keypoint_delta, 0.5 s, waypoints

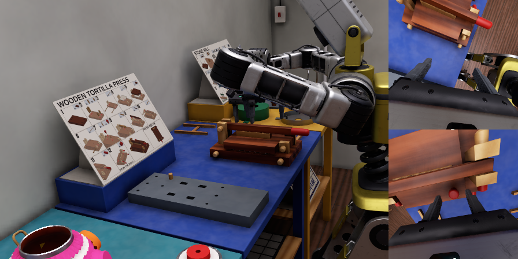R 159 522 1580, 0 100 0, -89 0 46, 57. L 197 409 1285, 12 94 32, 94 0 -35, 100. Base. Camera 643, -3 33 95, 100 9 0

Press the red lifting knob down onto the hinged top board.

R525420442504499505499500495 L500500500 B500500500
